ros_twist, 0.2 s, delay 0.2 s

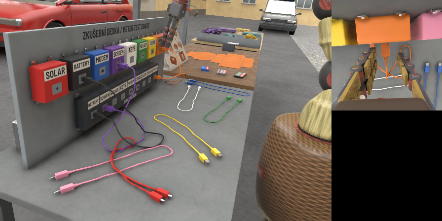R 601 -465 242, 23 -7 -97, -30 -95 0, 40. Base. Camera 539 814 435, 3 -92 -39, -99 -7 8

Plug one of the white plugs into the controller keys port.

twist: {linear: {x: -0.126, y: -0.091, z: -0.051}, angular: {x: 0.00, y: 0.04, z: -1.14}}
gripper: {position: 0.040}
cmd_vel: {linear: {x: 0.000, y: 0.000}, angular: {z: 0.00}}
